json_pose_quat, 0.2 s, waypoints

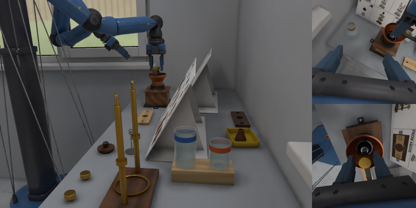R 528 170 191, 0 0 -100, 100 1 0, 42. L 352 223 258, 63 32 -71, 38 -92 -8, 94. Base. Camera 774 -1148 397, -18 94 -28, 98 18 -3
{"right": {"position": [0.528, 0.170, 0.191], "rotation": [0.002, -0.704, -0.711, 0.002], "gripper": 0.042}, "left": {"position": [0.352, 0.223, 0.258], "rotation": [0.109, -0.910, -0.165, -0.364], "gripper": 0.094}, "base": [0.000, 0.000, 0.000]}

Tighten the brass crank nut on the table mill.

{"right": {"position": [0.529, 0.171, 0.194], "rotation": [0.002, -0.704, -0.710, 0.001]}}
